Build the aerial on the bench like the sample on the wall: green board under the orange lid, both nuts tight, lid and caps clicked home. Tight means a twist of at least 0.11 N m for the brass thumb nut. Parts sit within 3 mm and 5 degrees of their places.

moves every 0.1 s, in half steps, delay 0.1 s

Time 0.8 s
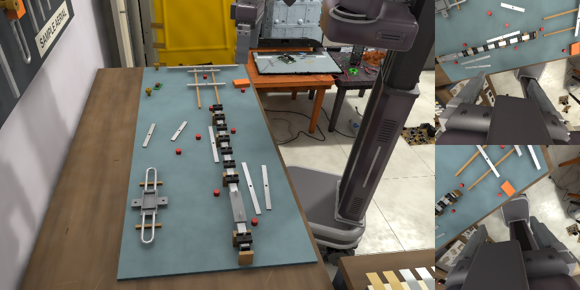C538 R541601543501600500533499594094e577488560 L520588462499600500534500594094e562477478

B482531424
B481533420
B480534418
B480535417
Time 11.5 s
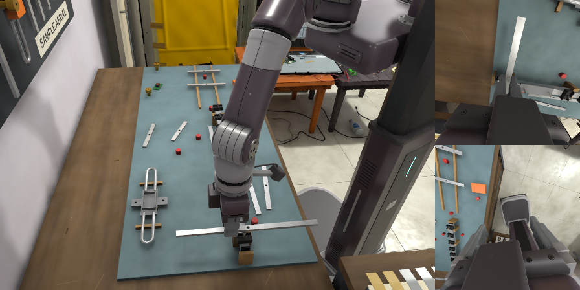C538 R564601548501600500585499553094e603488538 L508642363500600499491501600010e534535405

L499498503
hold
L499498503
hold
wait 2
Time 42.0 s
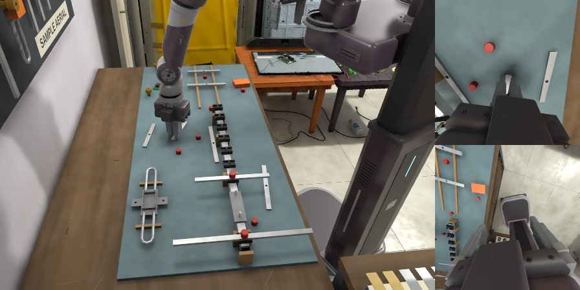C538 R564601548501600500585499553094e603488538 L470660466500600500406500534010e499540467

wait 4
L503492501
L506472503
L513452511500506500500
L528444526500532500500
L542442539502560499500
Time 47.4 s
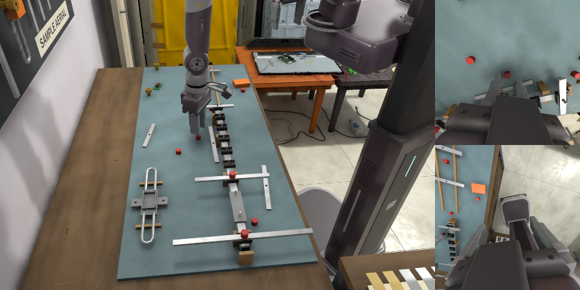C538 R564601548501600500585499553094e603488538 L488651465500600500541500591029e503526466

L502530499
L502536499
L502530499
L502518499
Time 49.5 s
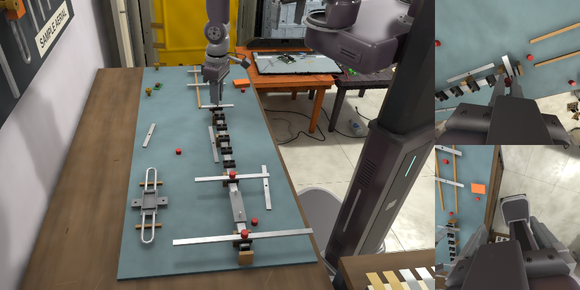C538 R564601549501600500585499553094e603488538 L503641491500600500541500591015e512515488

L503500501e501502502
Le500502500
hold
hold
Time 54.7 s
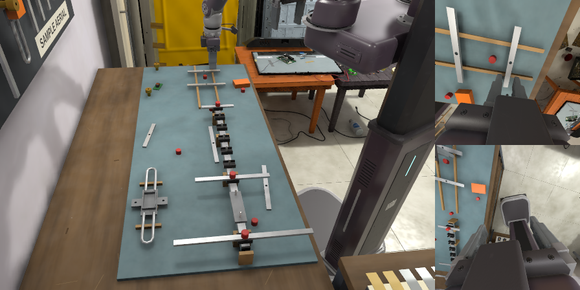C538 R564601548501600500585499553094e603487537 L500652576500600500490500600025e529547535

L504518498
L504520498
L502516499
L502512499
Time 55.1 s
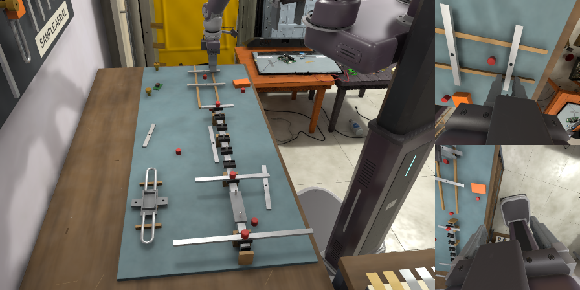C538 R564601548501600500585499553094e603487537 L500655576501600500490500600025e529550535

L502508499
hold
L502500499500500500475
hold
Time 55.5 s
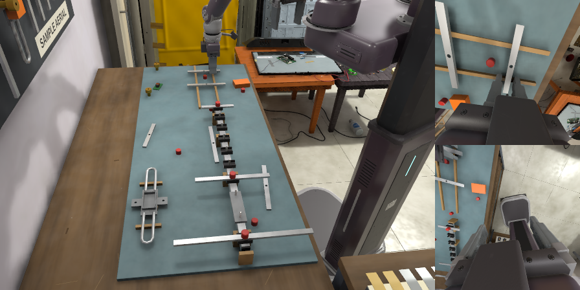C538 R564601548501600500585499553094e603487537 L500657576501600500490500600025e529552535

hold
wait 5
L504492498
L506478490
L508466477
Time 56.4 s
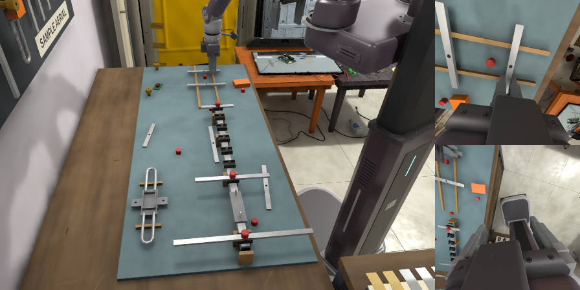C538 R564601548501600500585499553094e603487537 L500657576501600500490500600010e529552535

L515464444
L524468410
L530472386
L532476374
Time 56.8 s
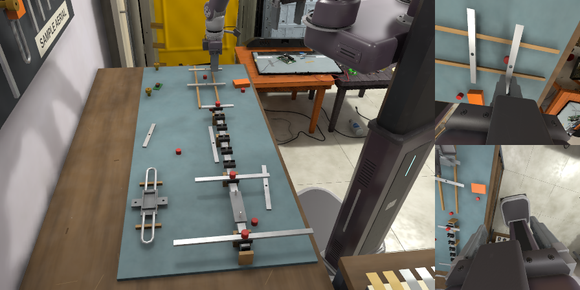C538 R564601548501600500585499553094e603487537 L502651566500600501491499600010e528538532

L534478370
L534478370
L534476370
L534476370
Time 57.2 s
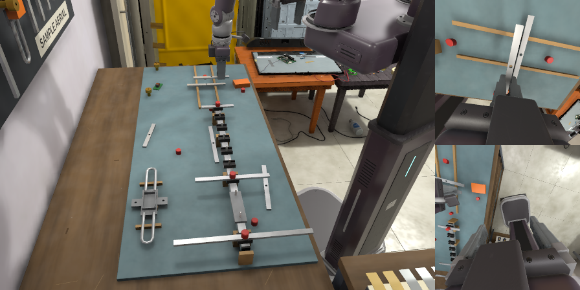C538 R564601548501600500585499553094e603488537 L508646540500600501490499600010e525524521

L533478371
L534478370e491470421
Re502504499 L534478370e511476403
L535480372
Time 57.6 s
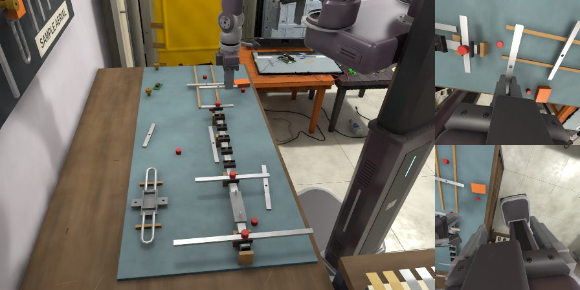C538 R564601548501600500585499553094e603488537 L514642513500600500490500600010e522516507

L532484374
L531486372
L530488375
L528492383497500499500
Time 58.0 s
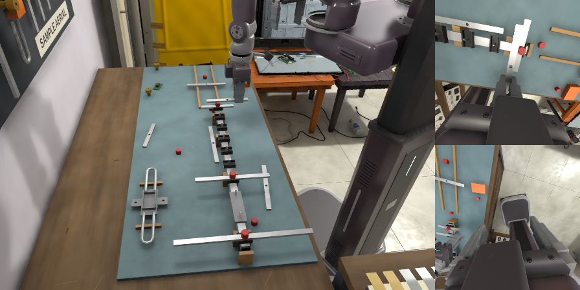C538 R564601548501600500585499553094e603488538 L521639486500600501490499600010e528513483

L522500406
L516508437497500499500
L507508467
hold
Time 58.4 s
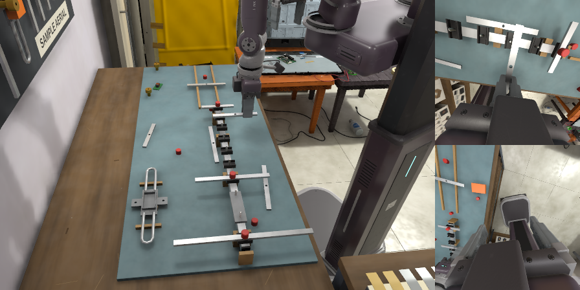C538 R564601548501600500585499553094e603488538 L525640466500600501490499600010e533513467

hold
hold
hold
hold
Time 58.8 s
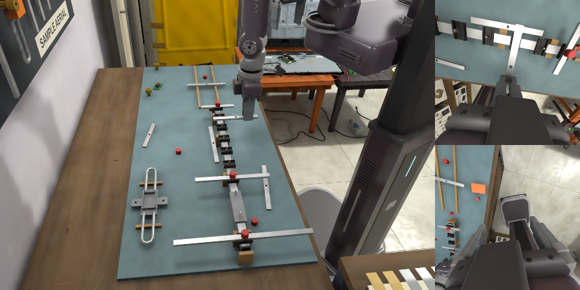C538 R564601548501600500585499553094e603488538 L525640465501600500490501600010e534514466

hold
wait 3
L529500503501500497500
L554504507502500495500
L554510507e504510498
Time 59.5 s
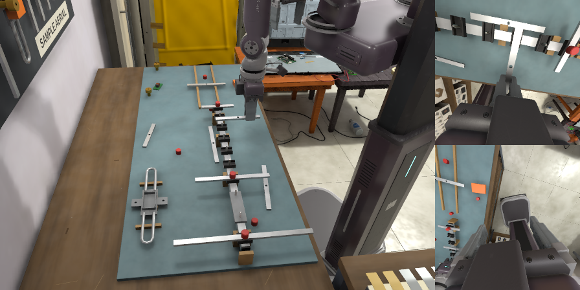C538 R563601548501600500585499553094e603488538 L529641465502600500490500600010e535514466

L539516501499500498500e481516494
L529522495e473524492
L527526499e477528492
Re500500500 L517542502e468546495
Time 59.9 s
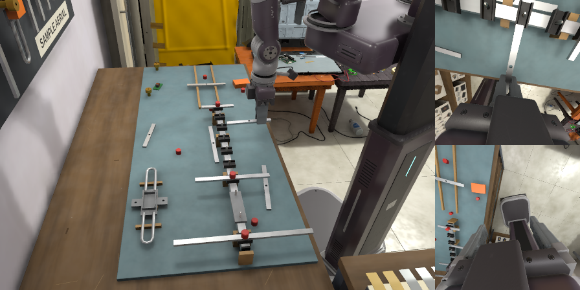C538 R564601548501600500585499553094e603488538 L536645466503600500490500600010e534517465

Re498500501 L510566501e458574493
Re496500502 L500566500e458572493
Re498498501 L488548499e466552496
L467524497e471524497
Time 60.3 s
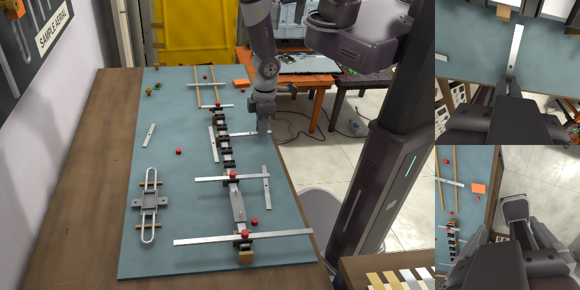C538 R564601548501600500585499553094e603487538 L537657466504600500490500600010e526530464

Re500502500 L447508495e480504502
L444498494
L450498495
L460500494
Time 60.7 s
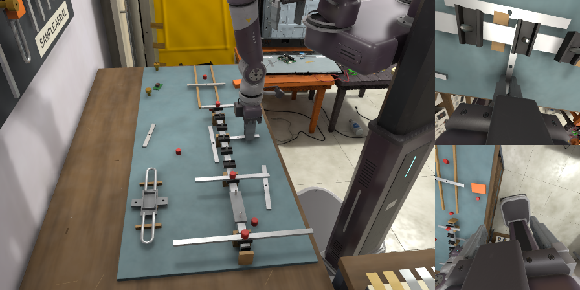C538 R564601548501600500585499553094e603487538 L527659465503600500490500600010e522532464

L463498495
L466498496
L467498497
L478498496
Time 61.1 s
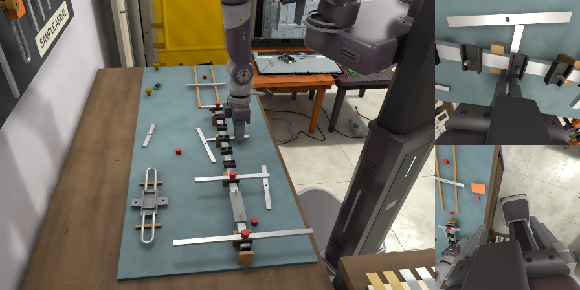C538 R564601548501600500585499553094e603487538 L519659464504600500490500600010e519532464

hold
L519496501
L543494504
L568494509
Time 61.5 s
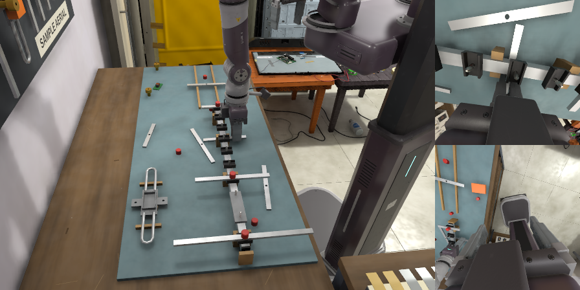C538 R564601548501600500585499553094e603487538 L519659464503600500490500600010e519532464

L587496510
L579496507499500503500
L557496505498498505500e512506496
Re499498498 L534488504500500504500e500498496
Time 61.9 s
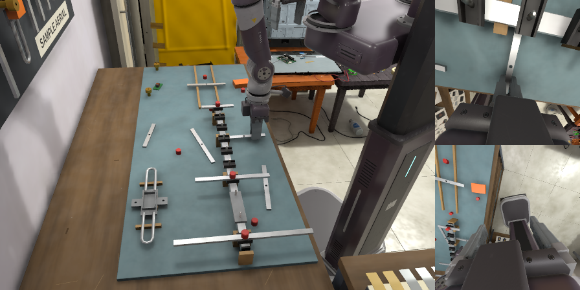C538 R564601548501600500585499553094e603487538 L534658465502600500490501600010e523532464

L522480504
L512462501500500500500
L506444499
L500428500
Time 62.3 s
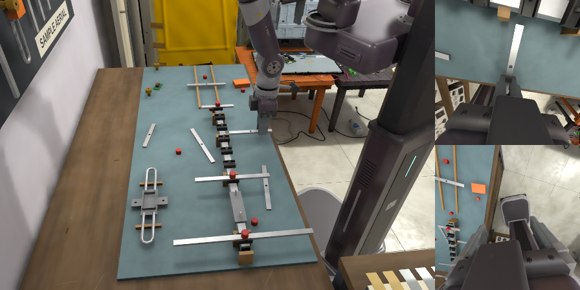C538 R563601548501600500585499553094e602487538 L538653466500600500490500599010e524529463

L493422499
L474440498
L454466495
L428488493
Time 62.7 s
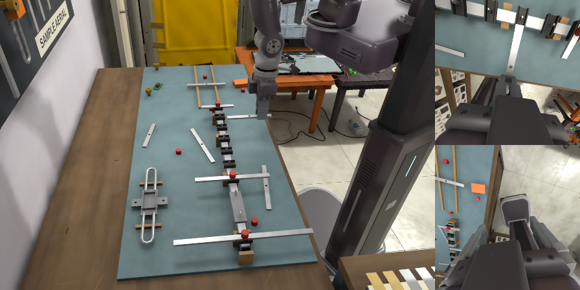C538 R564601548501600500585499553094e602487538 L534639466500600499490501599010e527514464

L409502492
L415512494
L438516495
L469512497
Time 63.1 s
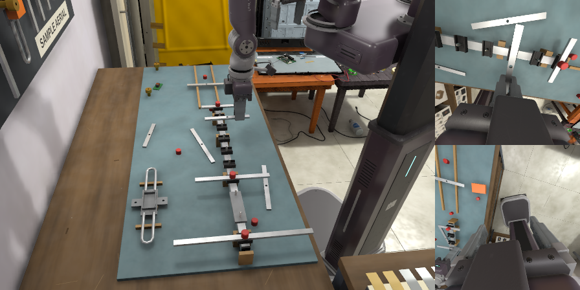C538 R563601548501600500585499553094e602487538 L517640464501600500490500599010e523513465

L490504499
hold
hold
hold
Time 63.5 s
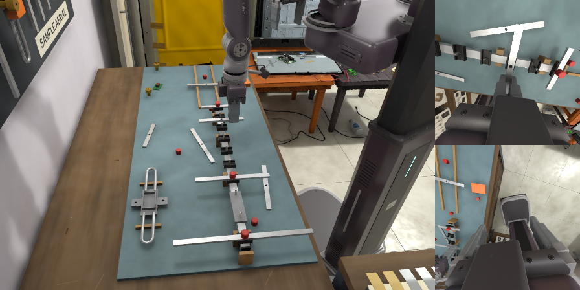C538 R564601548501600500585499553094e602487538 L515642464500600500490500599010e520515465

hold
L501504502
L502510504
Re499500498 L504514503e504516503
L503514501e504516498
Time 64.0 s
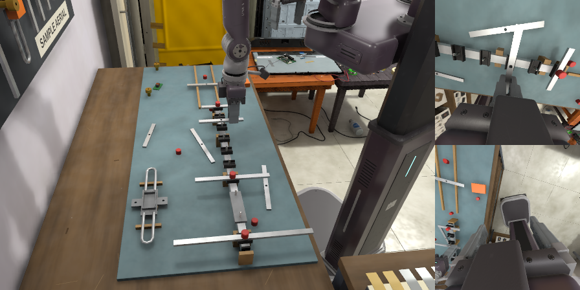C538 R564601548501600500585499553094e602487538 L515643465501600500490500599010e520516465

Re498502501 L502514499e502516499
L502516499e496518497
Re498500501 L502514499e499516498
L500510500e497512499
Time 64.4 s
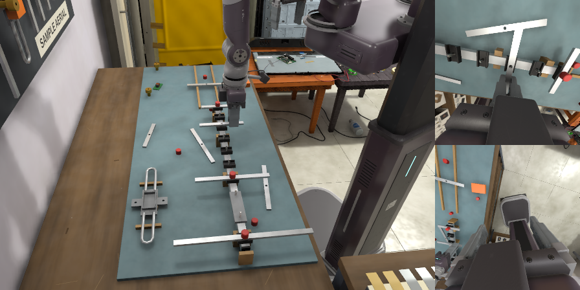C538 R564601548501600500585499553094e602487538 L515646465501600500490500599010e520520465

L500504500e497506499
Le499502498
hold
L502500499500502500500
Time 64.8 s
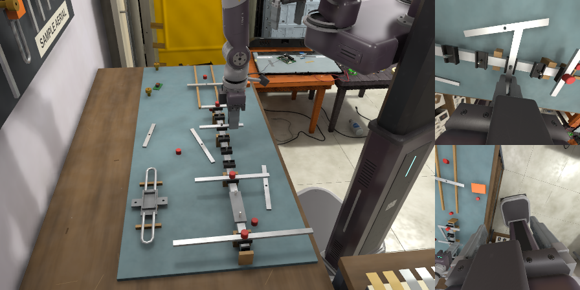C538 R564601548501600500585499553094e602487538 L515648465500600500490500599010e520521465

hold
hold
L500498500500500500512
hold
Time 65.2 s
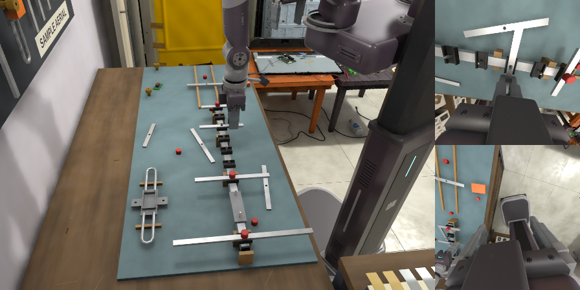C538 R564601548501600500585499553094e602487538 L515648465500600500491500600010e520521465

L503496501
L504492500
L504474503
L505456509500502500507
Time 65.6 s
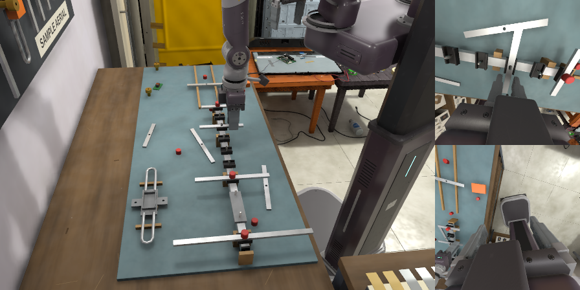C538 R564601548501600500585499553094e602487538 L515647465500600500491500600022e520521465

L508462527500514500500
L511480551500530500500
Re498500501 L517498582500552500500e514500572
L519506606502568499500e511508596
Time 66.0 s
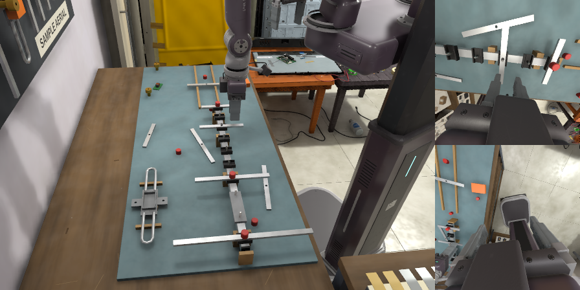C538 R564601548501600500585499553094e602487538 L516641470500600499501501600029e521514470

Re502500499 L523510617502578499500e501512611
L523510617502582499500e506512613
L525514618502582499500e518516613
L523512619503582501500e524516608
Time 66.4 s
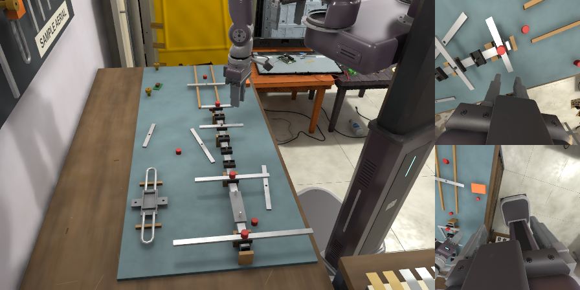C538 R564601548501600500585499553094e602487538 L520643494500600499551501586029e523516493

Re500502500 L523514617503580501500e525518605
Re502500499 L522516620503582501500e525518605
Re503502501 L523518617502580499500e526520599
Re501500502 L521516614502576499500e528520590
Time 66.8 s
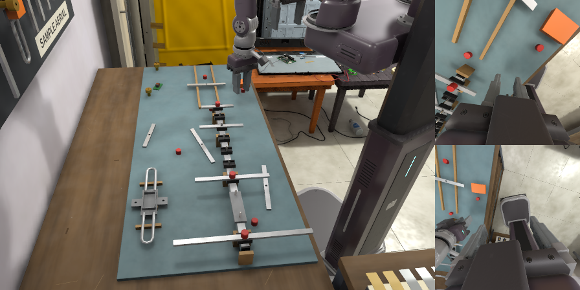C538 R564601548501600500585499553094e602487538 L525646519500600499590501544029e528520516

L517520591502548499500
L513522561503518501500
Re500498500 L506514533e519520510
L502506512e511512499
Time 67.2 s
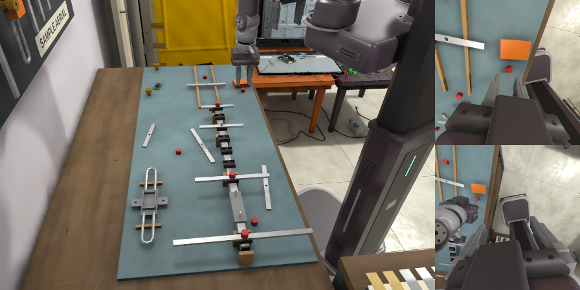C538 R564601549501600500585499553094e603487538 L529651538500600499599500510029e533525530

Le505504497
hold
hold
hold
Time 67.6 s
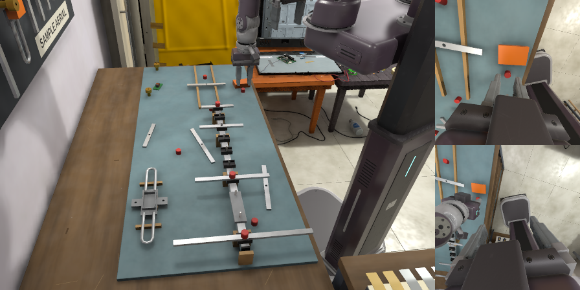C538 R564601548501600500585499553094e603487538 L529651539500600500599500510029e535526530

L501514502
L501528502
L501534502
L501530502
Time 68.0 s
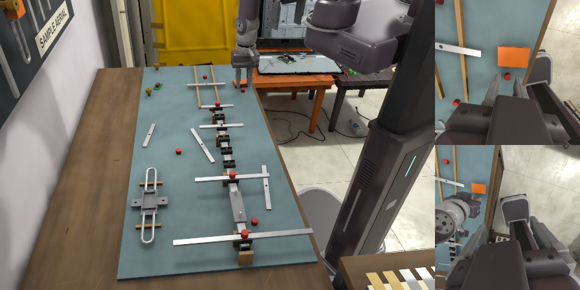C538 R564601548501600500585499553094e603487538 L529655540500600500599500510029e534529531

L503518501
L502508499500500500470
hold
L502500499
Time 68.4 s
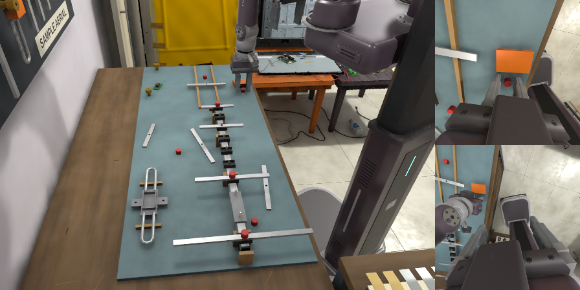C538 R564601548501600500585499553094e603487538 L529659540500600500599500510028e534533531

hold
hold
hold
L502494499
Re499500498 L502478495e492480507
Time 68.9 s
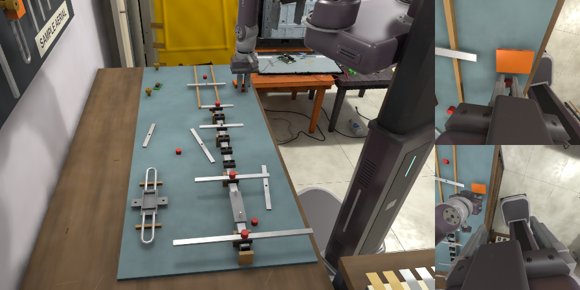C538 R564601548501600500585499553094e603487538 L529659540500600500599500510015e534534531

L500462487e494464497
Re500500500 L492458459e475458484
Re500504500 L482460428e457460466
L475464402
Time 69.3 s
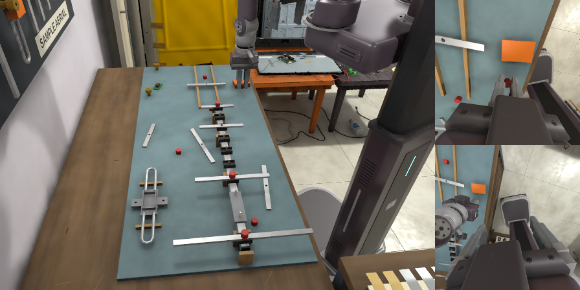C538 R564601548501600500585499553094e603487538 L527653534500600500599500510015e532527530

L471468388
L470470382
L469470380
L469470380
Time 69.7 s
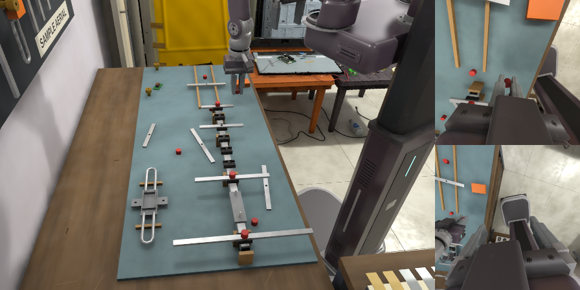C538 R564601548501600500585499553094e603488537 L520646511501600501600499510015e519520514

L469474380
L470478377498500501500
L470482377
L469484380
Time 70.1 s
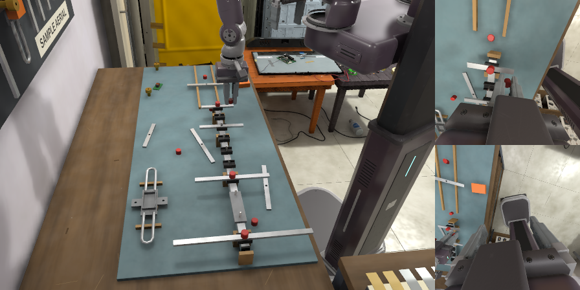C538 R564601548501600500585499553094e603488538 L513641486500600501600500510015e510515489

L470488389
L477498415
L486506444
L494508472
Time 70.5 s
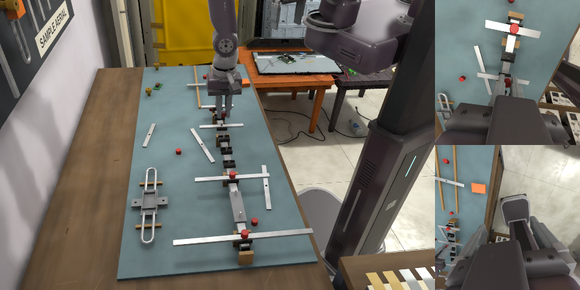C538 R564601548501600500585499553094e603488538 L507640466500600501600500510015e508513466

hold
L502500499
hold
hold
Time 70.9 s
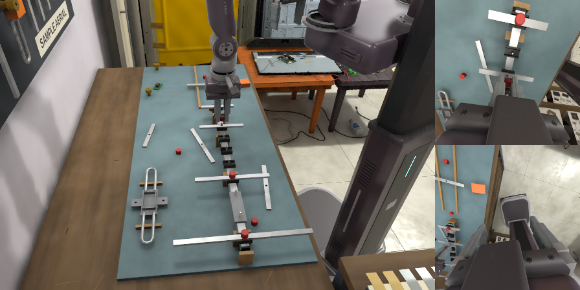C538 R564601548501600500585499553094e603488538 L506641464500600500599500510015e508514463

L501502502
L501506502
L501510502
L502512499
L502512499
